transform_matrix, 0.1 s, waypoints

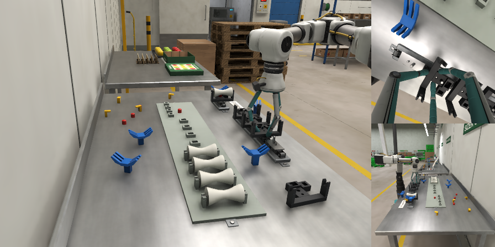R 176 -477 48, 0 -1 -100, -40 -92 1, 32, tips 0 -20 198, 20 12 199, -20 12 199. Base. Camera 927 134 438, -53 -76 -37, -83 56 2
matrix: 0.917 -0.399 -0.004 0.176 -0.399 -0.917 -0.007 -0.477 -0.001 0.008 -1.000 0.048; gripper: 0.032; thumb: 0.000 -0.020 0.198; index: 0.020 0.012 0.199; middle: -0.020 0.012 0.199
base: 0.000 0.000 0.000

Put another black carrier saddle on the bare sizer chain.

matrix: 0.917 -0.398 0.002 0.176 -0.398 -0.917 0.000 -0.477 0.001 -0.001 -1.000 0.048; gripper: 0.034; thumb: 0.000 -0.022 0.198; index: 0.021 0.013 0.199; middle: -0.021 0.012 0.199
base: 0.000 -0.001 0.000
